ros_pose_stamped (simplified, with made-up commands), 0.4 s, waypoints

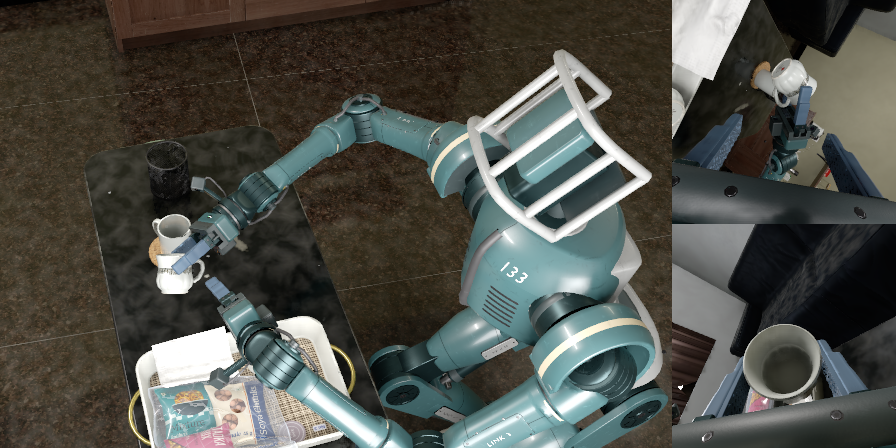R 607 -263 171, 87 43 -24, 18 -73 -66, 66. L 546 -112 221, 19 -90 -38, 31 -32 90, 86. Camera 717 821 1483, -24 -62 -74, -95 31 5
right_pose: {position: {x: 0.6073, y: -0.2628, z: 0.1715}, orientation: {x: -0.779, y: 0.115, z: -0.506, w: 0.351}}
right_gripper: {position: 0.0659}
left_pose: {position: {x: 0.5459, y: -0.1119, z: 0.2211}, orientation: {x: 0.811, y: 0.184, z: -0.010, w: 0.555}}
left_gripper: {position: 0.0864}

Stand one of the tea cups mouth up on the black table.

right_pose: {position: {x: 0.6158, y: -0.2820, z: 0.1255}, orientation: {x: -0.866, y: 0.030, z: -0.471, w: 0.164}}
right_gripper: {position: 0.0560}
left_pose: {position: {x: 0.5187, y: -0.1028, z: 0.1985}, orientation: {x: 0.862, y: -0.006, z: 0.100, w: 0.497}}
